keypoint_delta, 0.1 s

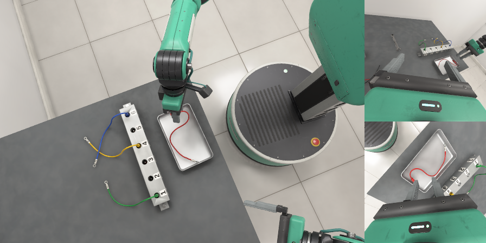R -18 832 215, 6 94 -34, -21 -32 -93, 36. L 146 695 -102, -88 43 20, 15 -13 98, 110. Camera 932, -1 98 22, 100 1 0

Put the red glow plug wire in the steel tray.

R499472501506508525496492478 L500500500500500499500500499
